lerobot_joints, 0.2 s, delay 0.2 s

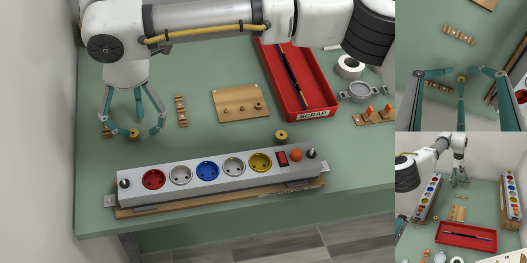R joints 103 3 -95 82 95 -86 -89, 618 136 27, 0 0 -100, -98 22 0, 44, tips 0 -28 200, 25 14 200, -25 14 200. Torso joints 243. Camera 125 138 645, 58 -14 -80, -27 -96 -2
{"j1.pos": 103.0, "j2.pos": 3.1, "j3.pos": -95.1, "j4.pos": 82.1, "j5.pos": 95.3, "j6.pos": -86.2, "j7.pos": -88.8, "grip.pos": 25, "thumb_x.pos": 0.0, "thumb_y.pos": -28.1, "thumb_z.pos": 199.6, "index_x.pos": 24.5, "index_y.pos": 14.0, "index_z.pos": 199.9, "middle_x.pos": -24.8, "middle_y.pos": 14.1, "middle_z.pos": 199.8, "t1.pos": 243.2}

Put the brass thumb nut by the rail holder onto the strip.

{"j1.pos": 105.0, "j2.pos": 0.5, "j3.pos": -94.1, "j4.pos": 80.2, "j5.pos": 97.3, "j6.pos": -87.5, "j7.pos": -88.1, "grip.pos": 25, "thumb_x.pos": 0.0, "thumb_y.pos": -27.4, "thumb_z.pos": 199.6, "index_x.pos": 24.2, "index_y.pos": 13.9, "index_z.pos": 199.9, "middle_x.pos": -24.1, "middle_y.pos": 13.8, "middle_z.pos": 199.7, "t1.pos": 243.8}
